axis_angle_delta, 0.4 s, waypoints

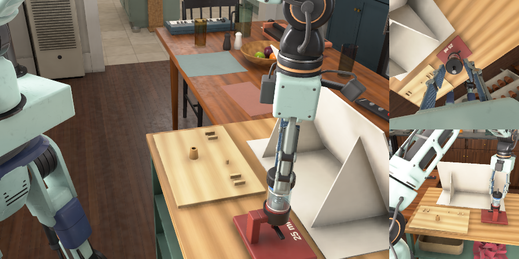R 624 123 167, -1 0 -100, 33 -94 0, 56. Base. Camera 770 -431 566, -43 75 -50, 87 50 1

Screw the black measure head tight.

position: 0.0 0.0 0.0; rotation: 0.00 -0.01 1.00 51.6
